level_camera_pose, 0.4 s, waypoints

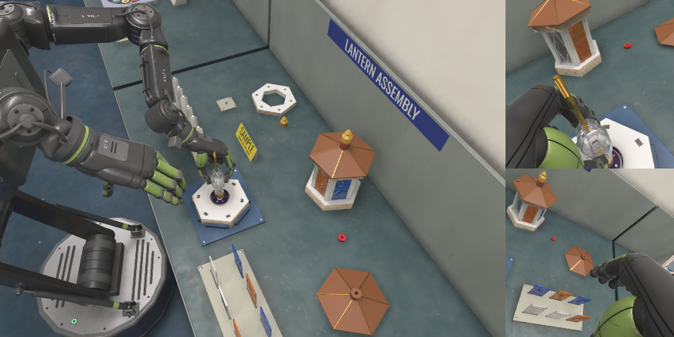R -184 530 362, 0 100 0, 100 0 10, 96, tips 15 -12 123, 21 106 124, 4 106 125, -13 107 122, -28 104 102. L -97 837 604, 9 93 -34, -97 0 -25, 29, tips 15 -25 124, 24 -69 125, 6 -69 125, -10 -41 58, -21 -40 53. Base. Camera 1731, 0 80 61, 100 0 0
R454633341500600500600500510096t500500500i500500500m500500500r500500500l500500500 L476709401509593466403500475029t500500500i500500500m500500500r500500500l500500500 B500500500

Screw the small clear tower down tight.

R454633340 L476709401486593467406499535015t500490498i499509498m500506498r500499499l500499499
